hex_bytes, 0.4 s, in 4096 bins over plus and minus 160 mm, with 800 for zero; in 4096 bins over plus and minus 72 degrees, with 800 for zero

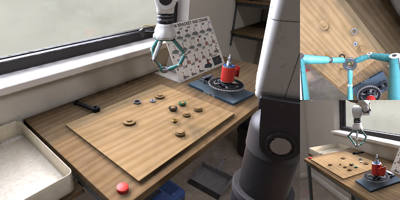R 54 385 958, 0 100 0, 46 0 89, 33, tips 0 -22 166, 19 11 167, -21 12 167. Base. Camera 532, 0 46 89, 100 0 0

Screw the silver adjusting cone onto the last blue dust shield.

529B5C68D7FC7F5632E60800800800800800800800800800800800800
